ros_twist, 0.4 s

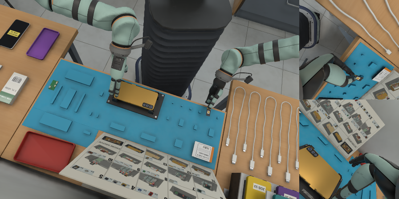R 344 -279 116, 0 0 -100, 93 -38 0, 81, tips 13 -10 103, 18 89 104, 3 90 105. L 427 58 41, 86 -51 -6, 9 5 99, 0, tips 13 -35 104, 14 -44 105, 5 -38 52. Base. Camera 647 -244 724, -36 10 -93, 7 99 8

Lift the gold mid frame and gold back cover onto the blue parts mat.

right_twist: {linear: {x: 0.000, y: 0.000, z: 0.000}, angular: {x: 0.00, y: 0.00, z: 0.00}}
right_gripper: {position: 0.081}
right_thumb: {thumb_x: 0.000, thumb_y: 0.000, thumb_z: 0.000}
right_index: {index_x: 0.000, index_y: 0.000, index_z: 0.000}
right_middle: {middle_x: 0.000, middle_y: 0.000, middle_z: 0.000}
left_twist: {linear: {x: 0.007, y: 0.010, z: -0.001}, angular: {x: 0.00, y: 0.00, z: 0.00}}
left_gripper: {position: 0.000}
left_thumb: {thumb_x: 0.000, thumb_y: 0.000, thumb_z: 0.000}
left_index: {index_x: 0.000, index_y: 0.000, index_z: 0.000}
left_middle: {middle_x: 0.000, middle_y: 0.000, middle_z: 0.000}
cmd_vel: {linear: {x: 0.000, y: 0.000}, angular: {z: 0.000}}
